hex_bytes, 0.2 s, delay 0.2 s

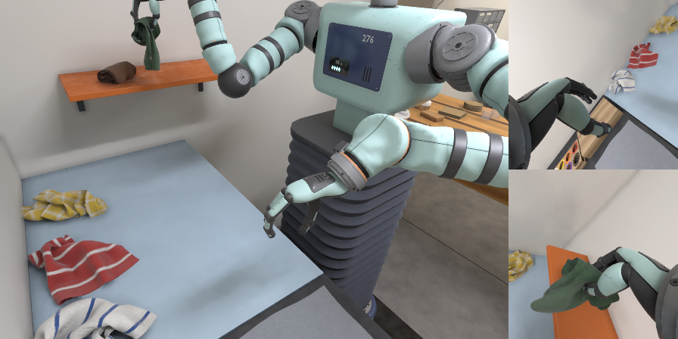R -289 126 890, -24 97 3, -96 -24 17, 13, tips 10 27 104, 18 51 106, 3 53 105. L 68 347 374, -24 97 -8, 91 25 32, 52, tips 12 -7 105, 18 -71 106, 4 -72 105. Base. Camera 1414, 2 53 85, 100 -3 0

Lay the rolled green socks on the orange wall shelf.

5A09009028007D0890FFF8008008008008008008008008008008008008008008005A2800800800800800800800800800800800800
